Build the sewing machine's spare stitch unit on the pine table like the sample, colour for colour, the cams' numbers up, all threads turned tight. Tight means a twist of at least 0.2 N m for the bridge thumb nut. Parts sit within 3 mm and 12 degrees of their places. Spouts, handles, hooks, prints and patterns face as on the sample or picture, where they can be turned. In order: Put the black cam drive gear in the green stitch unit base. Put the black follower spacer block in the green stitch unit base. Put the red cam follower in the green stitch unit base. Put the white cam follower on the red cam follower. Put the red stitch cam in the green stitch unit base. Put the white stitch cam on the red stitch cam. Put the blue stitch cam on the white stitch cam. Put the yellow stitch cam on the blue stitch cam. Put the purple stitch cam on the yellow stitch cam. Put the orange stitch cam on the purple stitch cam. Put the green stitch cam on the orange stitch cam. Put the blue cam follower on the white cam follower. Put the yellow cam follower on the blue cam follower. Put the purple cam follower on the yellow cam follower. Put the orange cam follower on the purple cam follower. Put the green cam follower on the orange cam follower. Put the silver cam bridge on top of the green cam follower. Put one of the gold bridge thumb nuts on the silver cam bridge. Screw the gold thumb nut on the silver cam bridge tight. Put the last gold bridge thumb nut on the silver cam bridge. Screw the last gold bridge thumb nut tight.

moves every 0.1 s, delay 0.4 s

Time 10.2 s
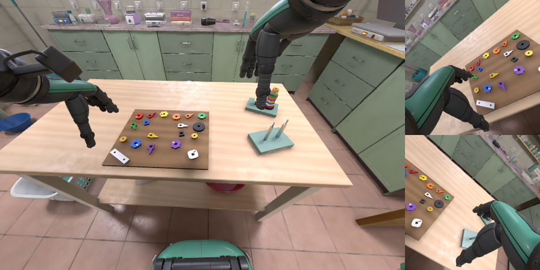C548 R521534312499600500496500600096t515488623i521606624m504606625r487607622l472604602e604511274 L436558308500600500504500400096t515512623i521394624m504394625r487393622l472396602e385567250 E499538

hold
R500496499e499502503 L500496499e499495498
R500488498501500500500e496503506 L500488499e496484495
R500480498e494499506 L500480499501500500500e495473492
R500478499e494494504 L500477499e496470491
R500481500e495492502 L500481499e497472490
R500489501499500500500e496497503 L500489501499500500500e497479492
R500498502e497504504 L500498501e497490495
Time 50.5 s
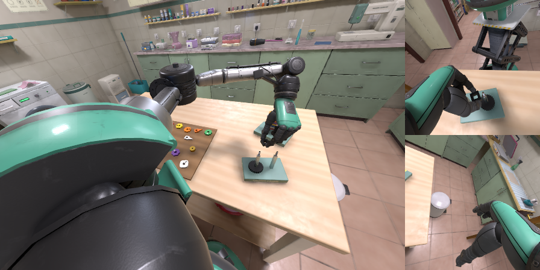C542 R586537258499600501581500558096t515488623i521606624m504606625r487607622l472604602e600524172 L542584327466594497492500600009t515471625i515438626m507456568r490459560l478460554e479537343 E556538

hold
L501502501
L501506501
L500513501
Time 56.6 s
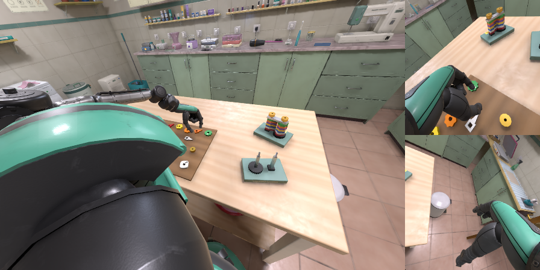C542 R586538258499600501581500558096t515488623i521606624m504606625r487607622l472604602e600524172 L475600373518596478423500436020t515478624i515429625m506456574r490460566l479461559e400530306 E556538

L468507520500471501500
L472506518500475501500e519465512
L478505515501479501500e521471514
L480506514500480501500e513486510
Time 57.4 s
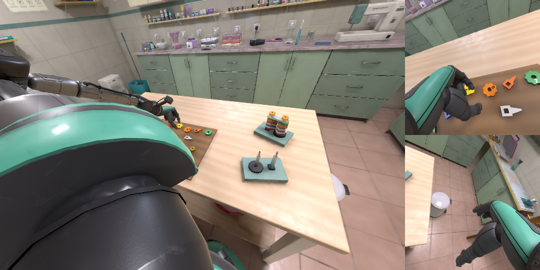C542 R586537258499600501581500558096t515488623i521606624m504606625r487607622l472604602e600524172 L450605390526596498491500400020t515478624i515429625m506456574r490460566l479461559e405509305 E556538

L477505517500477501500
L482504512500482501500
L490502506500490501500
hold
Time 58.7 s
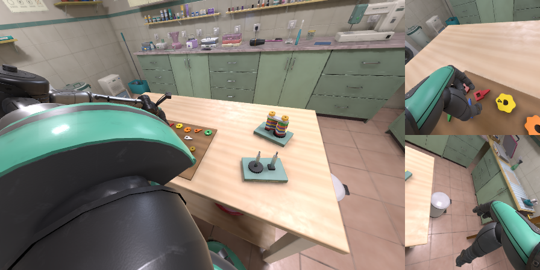C542 R586537258499600501581500558096t515488623i521606624m504606625r487607622l472604602e600524172 L431611403522597513549500413020t515478624i515429625m506456574r490460566l479461559e403520309 E556538

hold
hold
Lt500498500i500503500
Lt500496500i500505500
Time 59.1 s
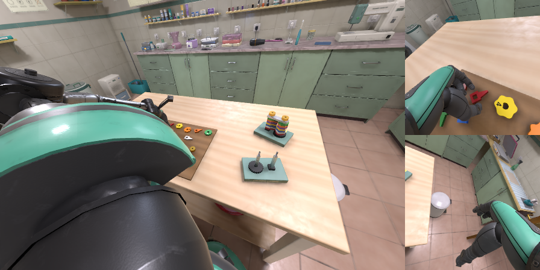C542 R586537258499600501581500558096t515488623i521606624m504606625r487607622l472604602e600524172 L431616405522597513549500413020t515478624i515429625m506456574r490460566l479461559e405523312 E556538

Li500505500
Lt500496500i500505500
Lt500496500i500505500
Li500506500
Lt499496500i500506500
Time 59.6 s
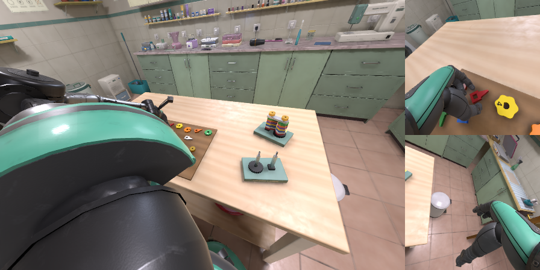C542 R586537258499600501581500558096t515488623i521606624m504606625r487607622l472604602e600524172 L431617406522597513550500413018t515477624i515431626m506456574r490460566l479461559e405523312 E556538

Lt500496500i501507499
Lt500497499i500505498r500500499
Lt501494498i501507497m500500497r500500497l500500498
hold
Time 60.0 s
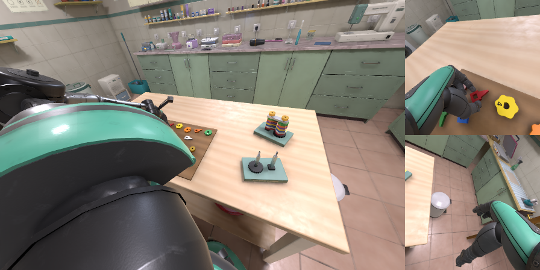C542 R586537258499600501581500558096t515488623i521606624m504606625r487607622l472604602e600524172 L431617406522597513550501413011t515472624i515436626m506456574r490460566l479461559e405523312 E556538

Lt501497499i501504499m500500497r500500497l500500497
Lm500500497r500500497
Lm500500497r500499498l500499498
Lt500496499m500500497
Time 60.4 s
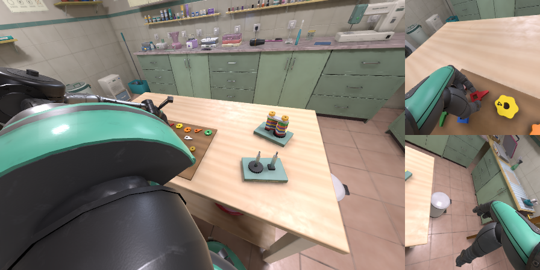C542 R586537258499600501581500558096t515488623i521606624m504606625r487607622l472604602e600524172 L431617406522597513550501413009t515472624i515439625m506456574r490460565l479461559e405523312 E556538

L501498500
L503487498500502500500
L506475495500506500500
L515476488500515500500
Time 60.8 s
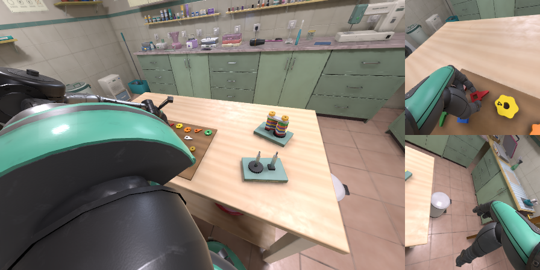C542 R586537258499600501581500558096t515488623i521606624m504606625r487607622l472604602e600524172 L431617406522597513550500413010t515472624i516439625m506456570r490460562l479461556e405523312 E556538

L525484482500524500500
L530490479500528500500
L532492479500529500500e505480497
L531492480500528499500e508480501
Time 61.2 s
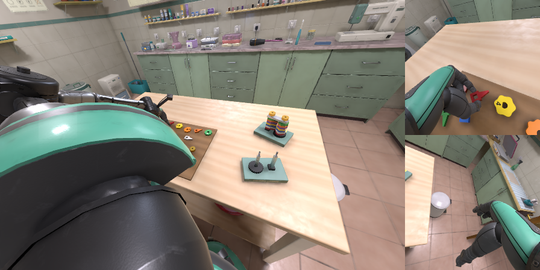C542 R586537258499600501581500558096t515488623i521606624m504606625r487607622l472604602e600524172 L432612404523597512546500411010t515472624i516439625m506456568r491459561l479460555e404521310 E556538

L528492481500526499500t501495499i500504499r499499499e501493497
L527493481500526500500t501494499l500500499e489514490
L531493479500528500500t501495499m500500499r500499499
L534491477500531500500t501495499i500505499r500500499
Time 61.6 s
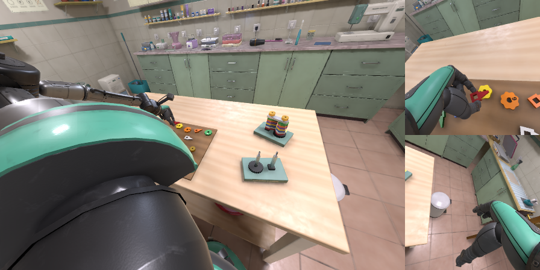C542 R586537258499600501581500558096t515488623i521606624m504606625r487607622l472604602e600524172 L445606396525597503510501400010t515472624i516439625m506456568r491459561l479460555e404513307 E556538

L534491477500531500500t501494499r500500499
L534491477500531500500i501506498m500500499r500500499l501500499
L534491477499531500500i501507498r500499499
L534491478499531500500m500500498r500499499l500499499
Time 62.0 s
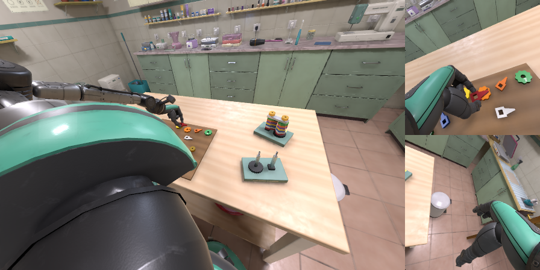C542 R586537258499600501581500558096t515488623i521606624m504606625r487607622l472604602e600524172 L457603388524597493471500404009t515471624i515438625m506456568r490459560l478460555e402516304 E556538

L533491478500531500500
L533491477500530500500
L534492477499530500500
L534492477499530500500i501505499
